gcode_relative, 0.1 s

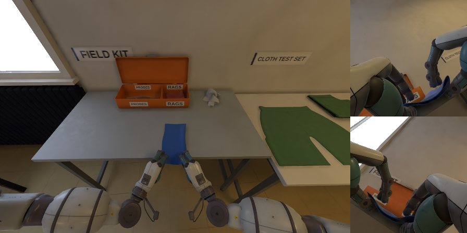R 497 -38 831, 79 38 -48, 43 21 88, 16, tips 22 40 153, 30 76 155, 6 76 155. L 498 57 833, 80 -36 -47, -43 18 -88, 14, tips 21 -41 152, 29 -74 154, 6 -76 154. Base. Head 0 45. Camera 196 0 1447, 71 0 -71, 0 -100 0

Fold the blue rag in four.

T1 G91 G1 X0.0 Y0.0 Z0.0 A0.0 B0.0 C0.0 S14.0
T1 M100 (thumb) 0.1 1.3 0.0
T2 G91 G1 X0.0 Y0.0 Z0.0 A0.0 B0.0 C0.0 S14.4
T2 M100 (index) 0.0 1.0 -0.5
